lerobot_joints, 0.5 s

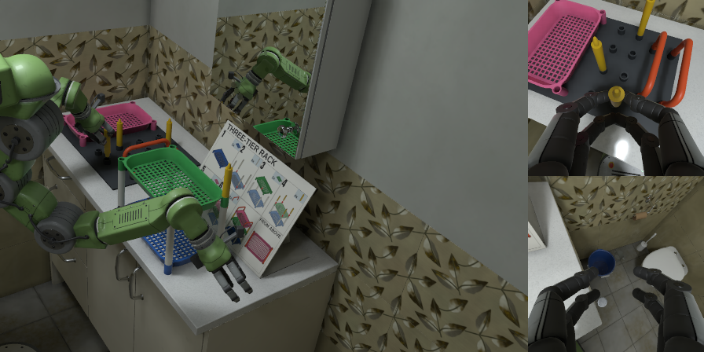R joints 58 -26 65 82 30 -98 95, 345 -616 140, 33 -52 -79, -59 -77 26, 49, tips 19 -32 146, 18 33 147, -18 32 147, -18 -33 147. L joints -10 -22 53 91 136 108 -110, 550 155 123, 56 7 -82, 12 -99 0, 12, tips 19 14 145, 18 -14 145, -18 -5 145, -18 4 145. Torso joints 753. Base. Camera -521 -1215 1142, 70 47 -54, 62 -77 14
{"right_j1.pos": 57.7, "right_j2.pos": -26.4, "right_j3.pos": 64.6, "right_j4.pos": 81.7, "right_j5.pos": 30.1, "right_j6.pos": -98.5, "right_j7.pos": 94.9, "right_grip.pos": 39, "right_thumb_x.pos": 18.6, "right_thumb_y.pos": -32.0, "right_thumb_z.pos": 146.1, "right_index_x.pos": 18.4, "right_index_y.pos": 32.6, "right_index_z.pos": 146.6, "right_middle_x.pos": -18.4, "right_middle_y.pos": 32.4, "right_middle_z.pos": 146.6, "right_ring_x.pos": -18.4, "right_ring_y.pos": -32.6, "right_ring_z.pos": 146.5, "left_j1.pos": -10.4, "left_j2.pos": -21.9, "left_j3.pos": 53.3, "left_j4.pos": 90.9, "left_j5.pos": 135.5, "left_j6.pos": 107.9, "left_j7.pos": -109.9, "left_grip.pos": 10, "left_thumb_x.pos": 18.8, "left_thumb_y.pos": 14.2, "left_thumb_z.pos": 144.6, "left_index_x.pos": 18.4, "left_index_y.pos": -13.9, "left_index_z.pos": 145.2, "left_middle_x.pos": -18.4, "left_middle_y.pos": -4.7, "left_middle_z.pos": 145.4, "left_ring_x.pos": -18.4, "left_ring_y.pos": 3.8, "left_ring_z.pos": 145.3, "t1.pos": 752.7, "forward.pos": 0.0, "left.pos": 0.0, "turn_left.pos": 0.0}

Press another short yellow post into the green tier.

{"right_j1.pos": 57.7, "right_j2.pos": -26.4, "right_j3.pos": 64.6, "right_j4.pos": 81.7, "right_j5.pos": 30.1, "right_j6.pos": -98.5, "right_j7.pos": 94.9, "right_grip.pos": 39, "right_thumb_x.pos": 18.6, "right_thumb_y.pos": -32.2, "right_thumb_z.pos": 146.1, "right_index_x.pos": 18.4, "right_index_y.pos": 32.5, "right_index_z.pos": 146.7, "right_middle_x.pos": -18.4, "right_middle_y.pos": 32.3, "right_middle_z.pos": 146.6, "right_ring_x.pos": -18.4, "right_ring_y.pos": -32.5, "right_ring_z.pos": 146.5, "left_j1.pos": -19.8, "left_j2.pos": -22.6, "left_j3.pos": 69.6, "left_j4.pos": 86.5, "left_j5.pos": 123.3, "left_j6.pos": 129.6, "left_j7.pos": -124.8, "left_grip.pos": 0, "left_thumb_x.pos": 18.6, "left_thumb_y.pos": -24.8, "left_thumb_z.pos": 116.6, "left_index_x.pos": 18.4, "left_index_y.pos": 39.3, "left_index_z.pos": 97.2, "left_middle_x.pos": -18.4, "left_middle_y.pos": 46.3, "left_middle_z.pos": 91.4, "left_ring_x.pos": -18.4, "left_ring_y.pos": -46.6, "left_ring_z.pos": 89.9, "t1.pos": 752.7, "forward.pos": -0.1, "left.pos": -0.1, "turn_left.pos": 0.0}
